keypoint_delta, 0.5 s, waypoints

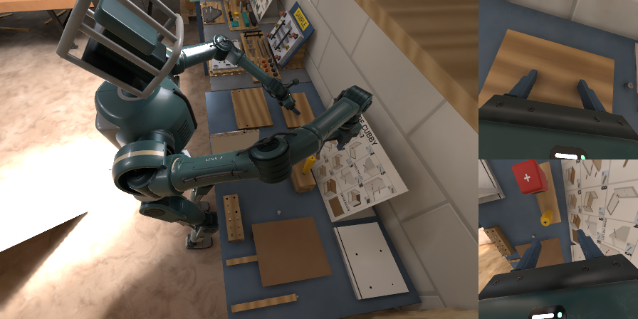R 312 618 436, 0 100 -4, 98 1 19, 70. L 312 860 879, 66 74 11, 16 0 -99, 80. Base. Camera 1712, 1 85 53, 100 -1 0

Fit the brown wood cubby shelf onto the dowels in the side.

R500501501501499499501499499 L438502500492507497493508497 B500500500
